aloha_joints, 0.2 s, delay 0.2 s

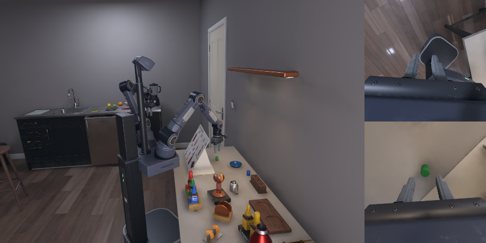R joints -11 45 -22 94 -8 41 79, 502 -239 88, -1 -1 -100, -98 -21 1, 42. L joints 33 -17 1 111 -17 75 0, 241 411 328, 1 0 -100, 50 -87 1, 25. Torso joints 577. Base. Camera -708 -1471 808, 56 79 -26, 81 -58 -4
[0.581, -0.304, 0.011, 1.942, -0.293, 1.314, -0.004, 0.23, -0.186, 0.790, -0.377, 1.642, -0.135, 0.724, 1.376, 0.38, 0.577, 0.000, 0.000, 0.000]

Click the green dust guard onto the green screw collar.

[0.581, -0.304, 0.011, 1.943, -0.293, 1.314, -0.004, 0.23, -0.166, 0.833, -0.367, 1.640, -0.130, 0.675, 1.363, 0.38, 0.577, 0.000, 0.000, 0.000]
